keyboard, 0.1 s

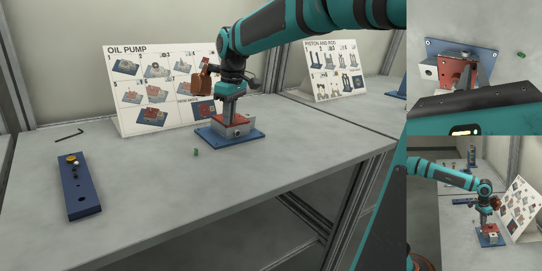R 88 299 710, 0 100 0, -61 0 -79, 15. Camera 375, 2 45 89, 100 -3 0

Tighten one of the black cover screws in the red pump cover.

> q12
